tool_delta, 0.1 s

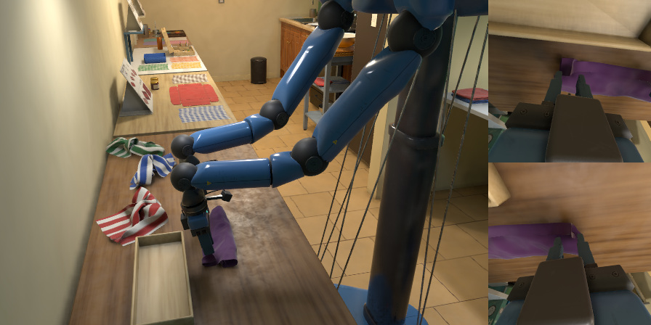R -145 684 1129, 20 98 5, -29 1 96, 30. L -113 685 928, 20 98 4, -12 -2 99, 30. Base. Camera 1540, -1 42 91, 100 2 0

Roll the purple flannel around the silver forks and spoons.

R495508488499508484500 L493491488502507516500 B500500500
